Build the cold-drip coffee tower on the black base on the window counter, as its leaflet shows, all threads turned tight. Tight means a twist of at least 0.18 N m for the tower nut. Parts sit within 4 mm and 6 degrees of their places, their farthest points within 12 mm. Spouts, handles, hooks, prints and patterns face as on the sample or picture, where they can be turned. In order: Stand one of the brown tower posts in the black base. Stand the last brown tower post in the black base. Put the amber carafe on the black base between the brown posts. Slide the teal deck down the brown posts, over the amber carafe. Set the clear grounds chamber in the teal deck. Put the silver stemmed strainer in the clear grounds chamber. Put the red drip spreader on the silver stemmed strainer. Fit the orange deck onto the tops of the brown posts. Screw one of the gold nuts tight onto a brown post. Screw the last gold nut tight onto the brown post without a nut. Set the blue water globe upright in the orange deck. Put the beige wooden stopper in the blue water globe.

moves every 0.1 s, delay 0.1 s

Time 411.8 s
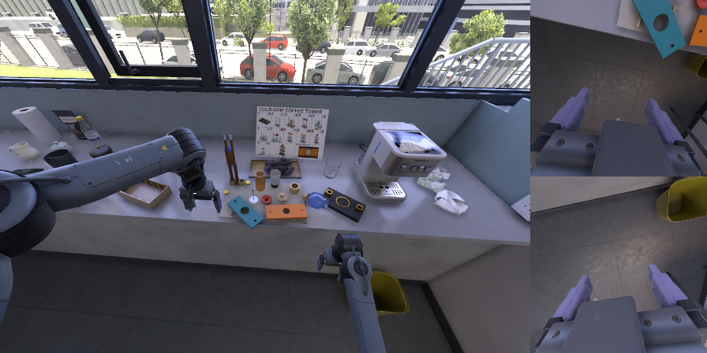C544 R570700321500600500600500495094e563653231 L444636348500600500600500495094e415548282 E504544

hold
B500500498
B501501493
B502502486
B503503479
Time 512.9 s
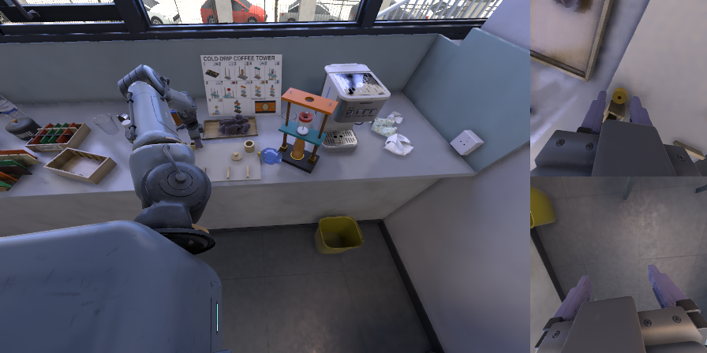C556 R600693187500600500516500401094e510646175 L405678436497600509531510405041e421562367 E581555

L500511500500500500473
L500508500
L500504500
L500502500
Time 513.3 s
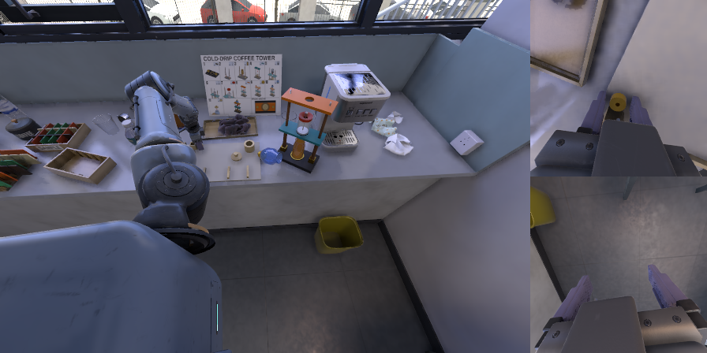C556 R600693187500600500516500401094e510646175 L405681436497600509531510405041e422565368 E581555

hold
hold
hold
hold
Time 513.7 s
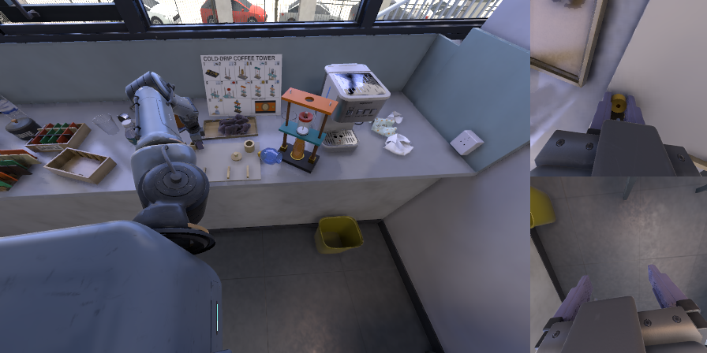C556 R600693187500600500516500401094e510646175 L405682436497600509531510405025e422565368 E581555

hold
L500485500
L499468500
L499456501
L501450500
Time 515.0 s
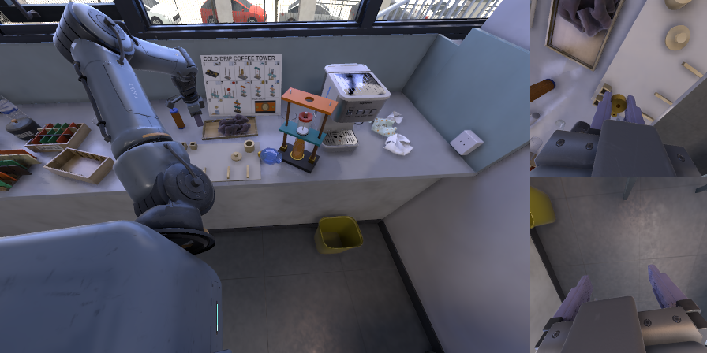C556 R600693187500600500516500401094e510646175 L423634428496600508544509411025e416528354 E581555

L547484478498489499500
L546484478499489499500
L546484478499489499500
L546484479499490499500
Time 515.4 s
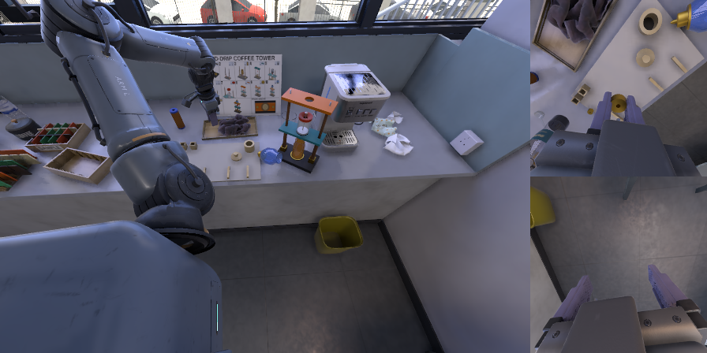C556 R600693187500600500516500401094e510646175 L444626418496600506559508419025e417525352 E581555

L546484479499490500500e510495503
L546484479499489500500e512496505
L547483478499489499500e511499506
L547483478499490499500e512500507
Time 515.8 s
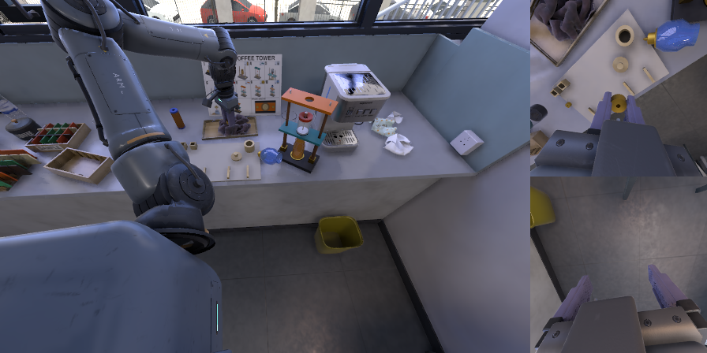C556 R600693187500600500516500401094e510646175 L465618408495600505571507430025e422523354 E581555

L546483479499490499500e518495506
L546484479499489499500e523490505
L546483479499489499500e526487503
L546483479499489499500e528488502
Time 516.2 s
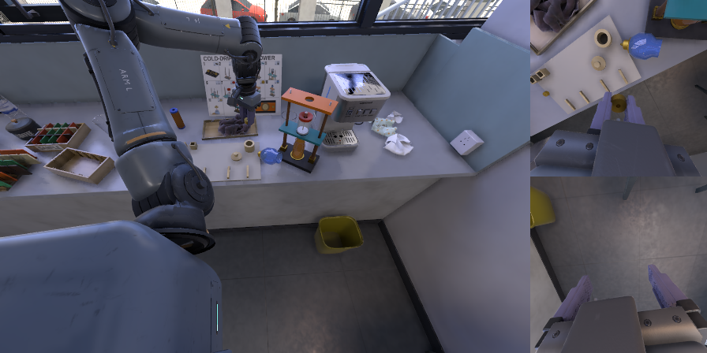C556 R600693187500600500516500401094e510646175 L486611399495600503582506442025e432519356 E581555

L547484479499489499500e527493504
L547483479499490499500e529491502
L547483481500490499500e533486498
L548483484500489499500e535489498
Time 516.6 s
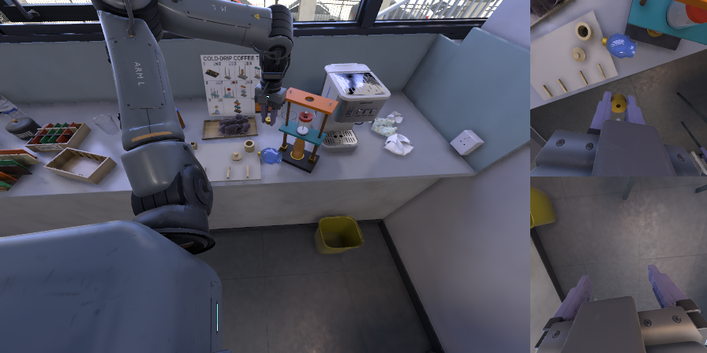C556 R600693187500600500516500401094e510646175 L507603389496600502590504457025e446514356 E581555

L549483488499488498500e538493499
L550482494499488498500e541495498
L550483502500488499500e545498498
L549484511500488499500e549500494
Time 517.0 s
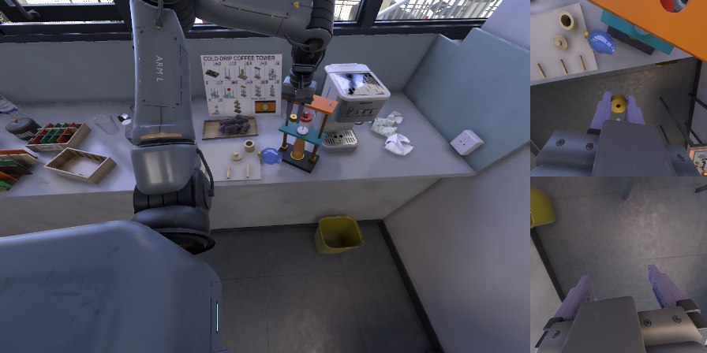C556 R600693187500600500516500401094e510646175 L529595385497600501596503474025e465512355 E581555

L546486521500488498500e552501490
L542488529500489499500
L539491533500490499500
L536494533501490499500e558525490
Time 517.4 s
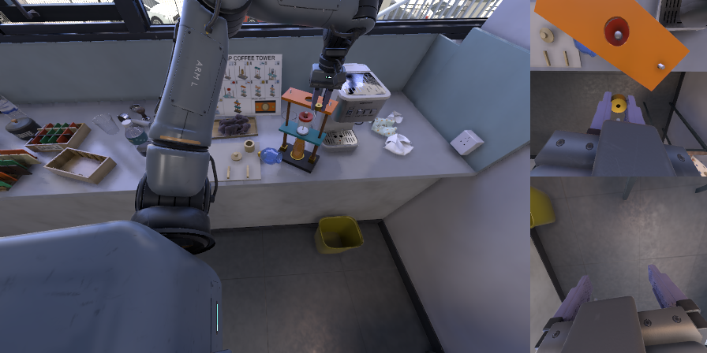C556 R600693187500600500516500401094e510646175 L549589395498600499600502491025e491515350 E581555

L527500527501492499500
L519505519501495499500
L509504511
L502501504
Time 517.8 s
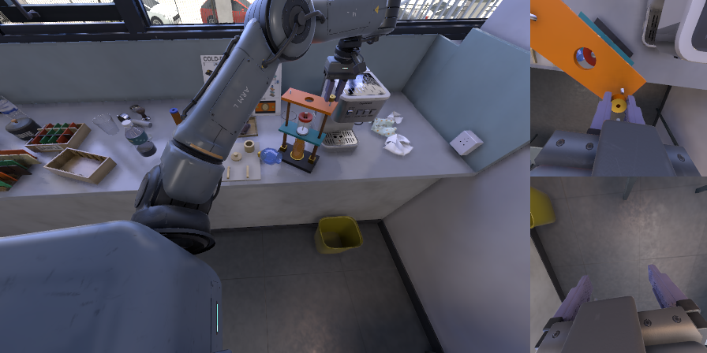C556 R600693187500600500516500401094e510646175 L560590405499600500600501502025e506525347 E581555

L500500501
hold
hold
L500503500
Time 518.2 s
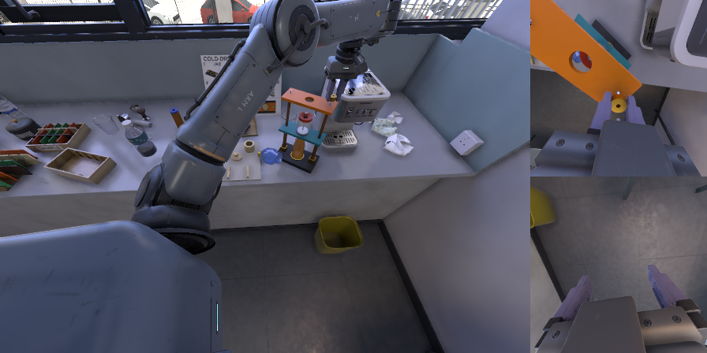C556 R600693187500600500516500401094e510646175 L560590406500600500600500502025e506525347 E581555

L500505500
L499507500
L500508500
L500508500
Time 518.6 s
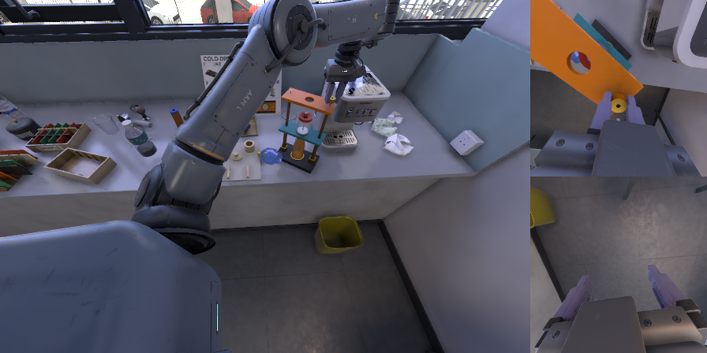C556 R600693187500600500516500401094e510646175 L560593406500600500600500502025e505526349 E581555

L500507500
L500504500
hold
hold
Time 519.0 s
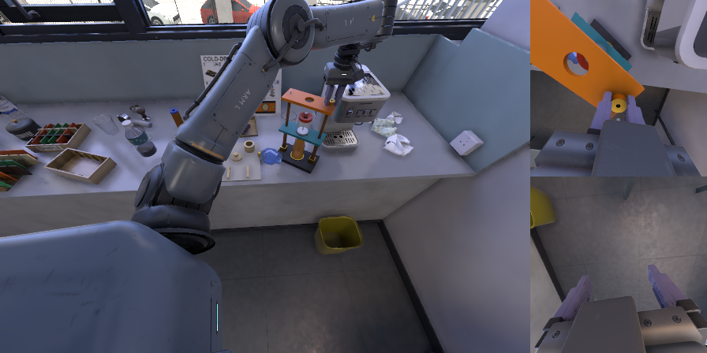C556 R600693187500600500516500401094e510646175 L560595406500600500600500502025e504526350 E581555

L499503500500522500500
L499503499500545500500e497495499
L499503499500553500500
L499503500500553500500
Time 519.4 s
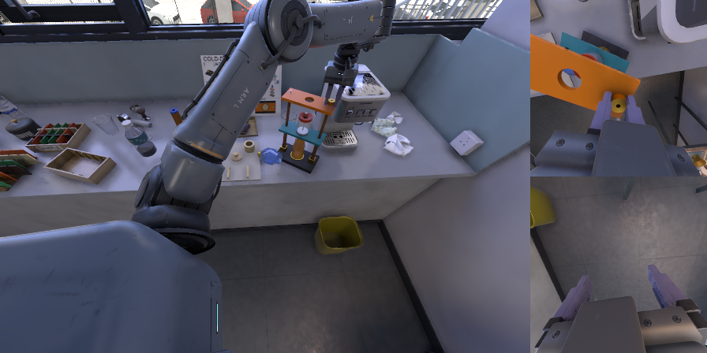C556 R600693187500600500516500401094e510647175 L560595405500600500587500450025e503524349 E581555

L499503500500553500500
L499503500500554501500
L499502500500554500500
L498502500500554500500e497495498
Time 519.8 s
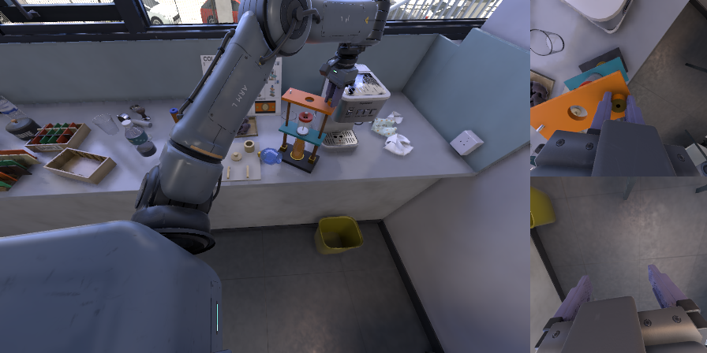C556 R600693187500600500516500401094e510646175 L560595406500600500524500403025e501519347 E581555

L498502500501553500500e499499500
L499502500501553500500e500500500
L499502500501554500500e501499500
L499502500501554500500e502500501
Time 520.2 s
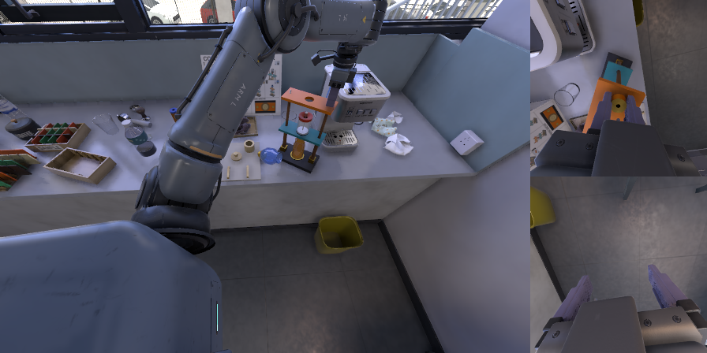C556 R600693187500600500516500401094e510646175 L560594406500600500445500416025e501519347 E581555

L500502500501553500500
L500502501500553500500e501500499
L499502500500554500500e501502501
L499502500501554500500e500501501
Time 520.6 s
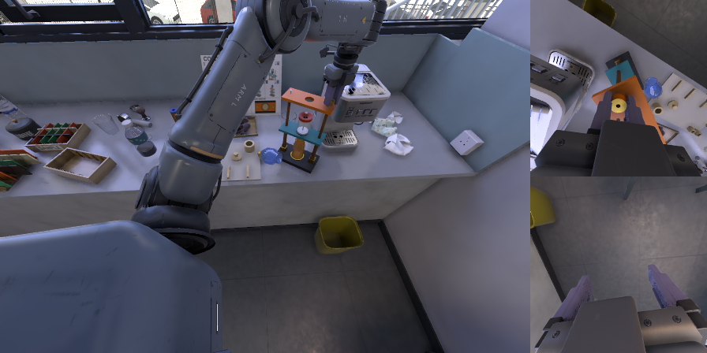C556 R600693187500600500516500401094e510646175 L560595406500600500402500482025e501519346 E581555

L500502500501553500500e500500501
L500502500500553500500e500500501
L500502500500554500500e500500500
L500502500500554500500e499501500
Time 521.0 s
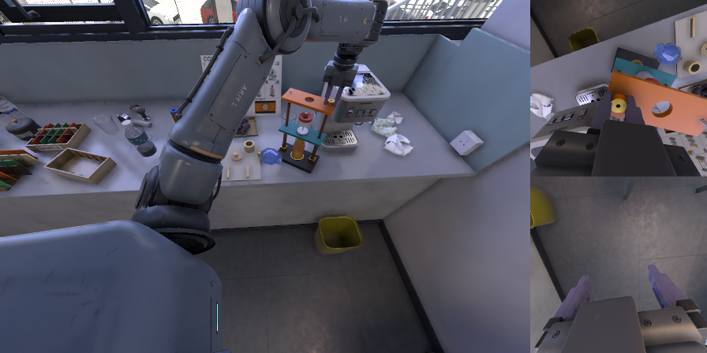C556 R600693187500600500516500401094e510646175 L560595406500600500420500560025e501519346 E581555

L500502500500553500500e499501501
L500502499500553500500e499500501
L500502499500554500500e499500501
L499502499500554500500e499500501
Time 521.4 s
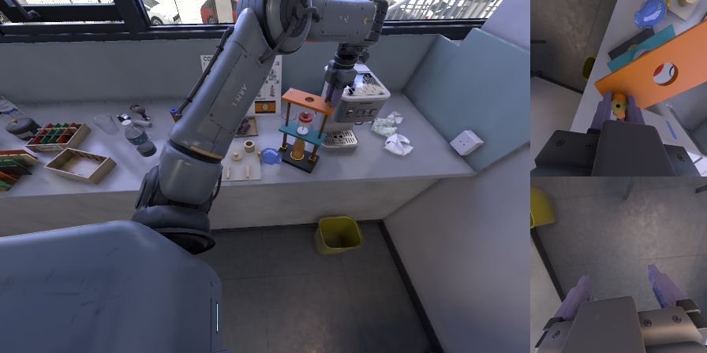C556 R600693187500600500516500401094e510646175 L560595405500600500488500599025e502519346 E581555

L499502499500553500500e499500501
L499502499500553500500e499500500
L500502499499554500500e500500500
L499502499499551500510e500500500
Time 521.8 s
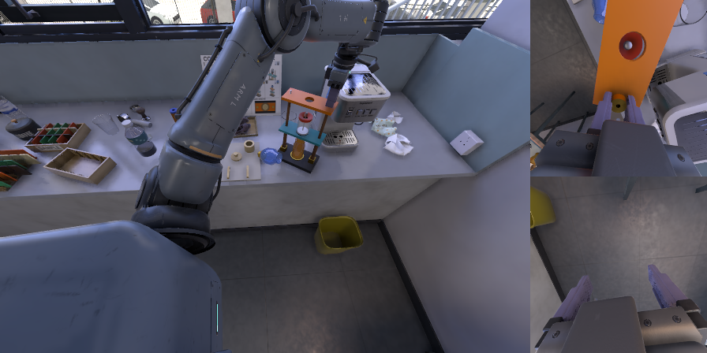C556 R600693187500600500516500401094e510646175 L560595405500600500564500577025e501519346 E581555

L499502499500538500500
L499502499500523500500e500501501
L499502499499511500500
hold
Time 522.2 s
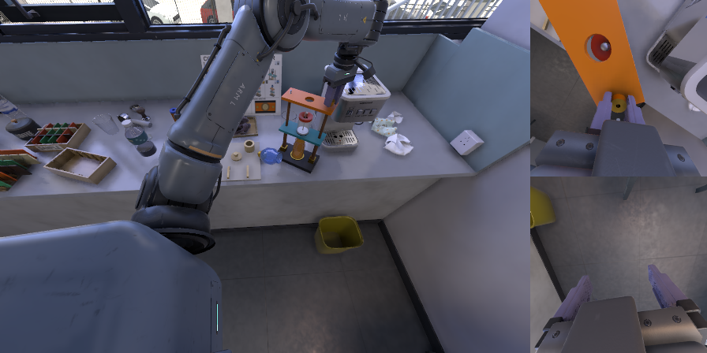C556 R600693187500600500516500401094e510646175 L560595405500600500589500546035e501519347 E581555

L500500500
hold
hold
hold
L500500500500478501500
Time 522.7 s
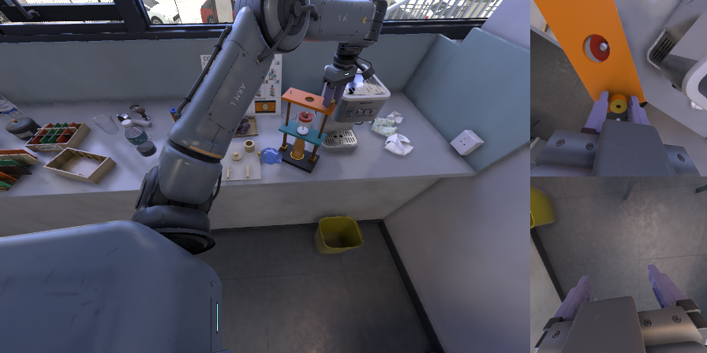C556 R600693187500600500516500401094e510646175 L560595405500600500589500545035e501519347 E581555

L500500500500456501500
L500500500501449500500
L499500501501448500500
L500499501500449500500e506513506
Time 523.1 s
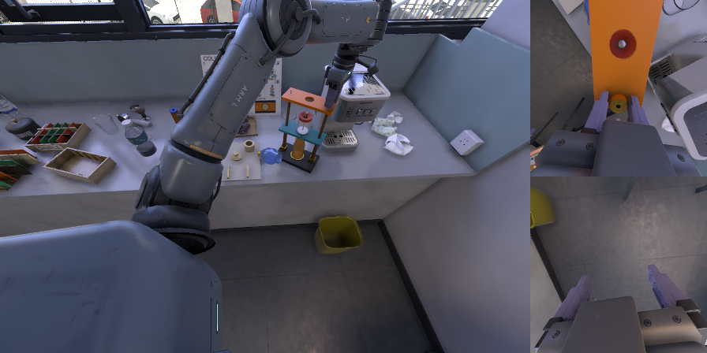C556 R600693187500600500516500401094e510646175 L560595405500600500545500589035e502522348 E581555

L500500500500449500500
L500501500500448500500e502505502
L500500499500449500500e500500499
L500499500500449500500e501500499
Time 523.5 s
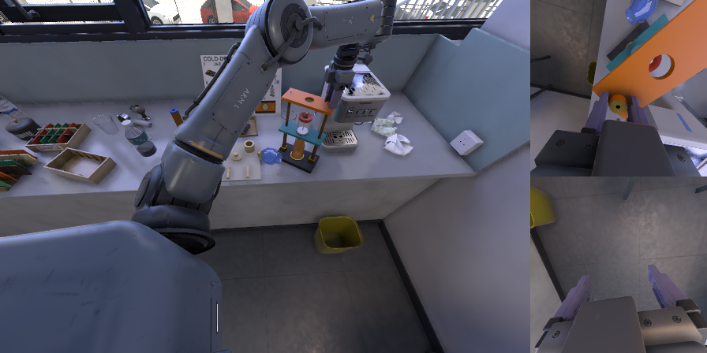C556 R600693187500600500516500401094e510647175 L559595405500600500467500594035e504526350 E581555

L501499500500449500500e501501500
L500500500500449500500e501500500
L500500500500449500500e499499500
L500500500500448500500e500499500
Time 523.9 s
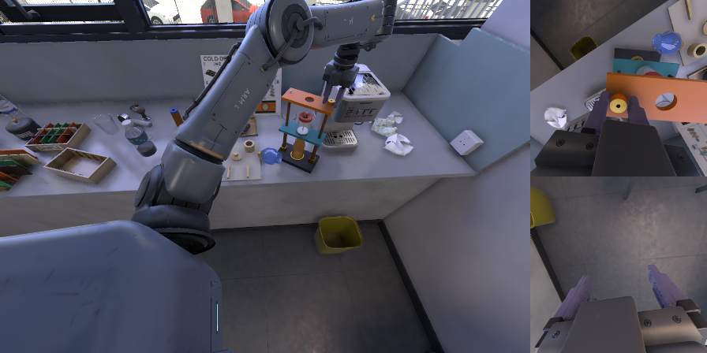C556 R600693187500600500516500401094e510646175 L560595405500600500410500543035e504526350 E581555

L500499500500448500500e500500500
L500500500500449500500e500500500
L500500500500449500500e501500500
L500499500500448500500e500499499
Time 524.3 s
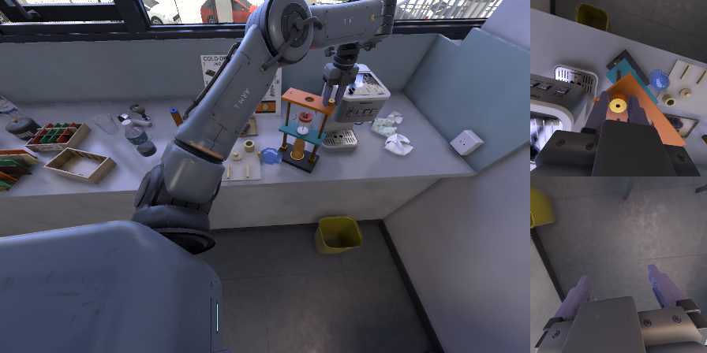C556 R600693187500600500516500401094e510646175 L560595405500600500406500466035e504526350 E581555

L500500500500448500500e500499499
L500500500500449500500e501500500
L500499500500449500500e501500500
L500500500500448500500e501500500
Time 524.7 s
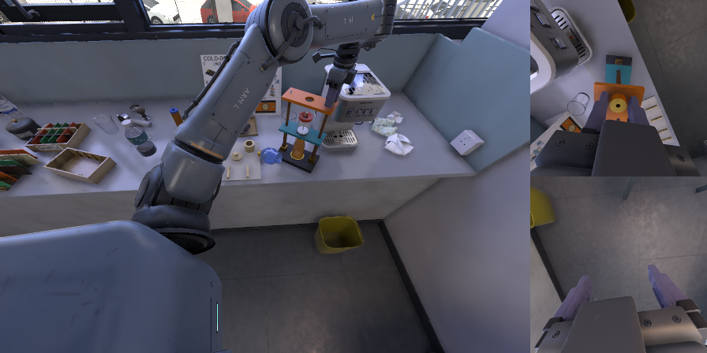C556 R600693187500600500516500401094e510646175 L560594405500600500458500409035e504525350 E581555

L500500500500448500500e501501500
L500500500500449500500e501501500
L499500500500449500500e501499500
L499500500500448500500e500498500
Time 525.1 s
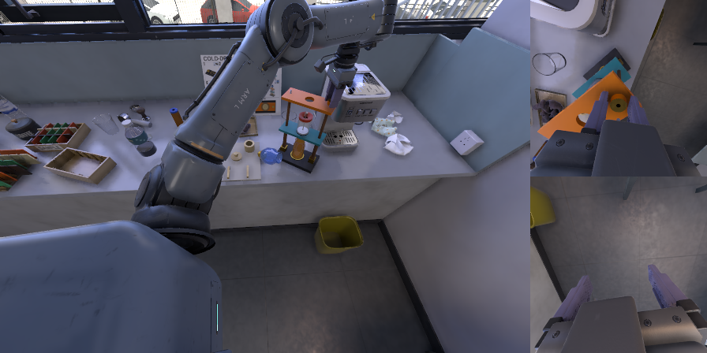C556 R600693187500600500516500401094e510646175 L560594405500600500536500407035e504526350 E581555

L500500500500448500500e500499499
L500500500500449500500e501502500
L500499500500451500479e502503501
L500499500500463500500
